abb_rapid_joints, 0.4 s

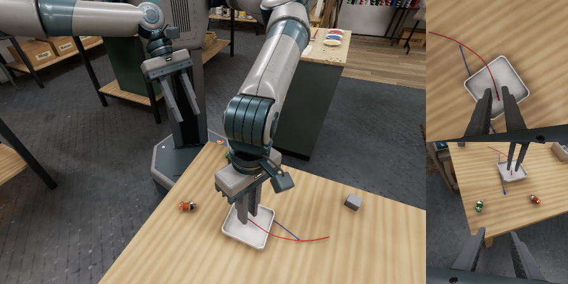R joints 97 20 -100 128 -124 74 -95, 541 41 136, 47 28 -83, 51 -86 0, 46. L joints 92 12 -112 46 103 -74 63, 813 162 35, 6 4 -100, 51 -86 0, 20. Torso joints 672. Camera 1068 75 503, -74 5 -68, 10 99 -4
T_ROB_R: MoveAbsJ [97.1,20.3,-99.9,128.3,-123.5,74.4,-95.3], vmax, fine, tool0;
T_ROB_R: g_MoveTo 45.9;
T_ROB_L: MoveAbsJ [91.8,11.9,-111.5,45.7,102.6,-74.4,62.9], vmax, fine, tool0;
T_ROB_L: g_MoveTo 19.7;
Set_torso [671.6];

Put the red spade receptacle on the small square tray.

T_ROB_L: MoveAbsJ [100.2,18.0,-110.6,60.4,103.4,-78.6,70.4], vmax, fine, tool0;
